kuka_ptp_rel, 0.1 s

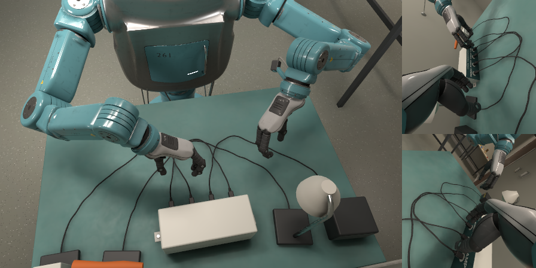R joints 85 25 -50 97 79 -84 -27, 562 -48 916, 19 -2 -98, 8 100 0, 59, tips 15 10 125, 21 84 126, 4 85 125. L joints 83 52 -47 123 70 -82 -1, 540 195 937, 28 18 -94, -56 83 0, 40, tips 15 -19 124, 21 -75 126, 4 -74 126. Torso joints 158. Base. Camera 832 -52 1542, -50 10 -86, 17 99 2

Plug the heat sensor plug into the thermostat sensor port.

R: PTP_REL {A1 -0.06, A2 1.52, A3 0.55, A4 3.80, A5 -0.52, A6 -0.70, A7 3.46}
R: GRIP(60.2)
L: GRIP(40.1)
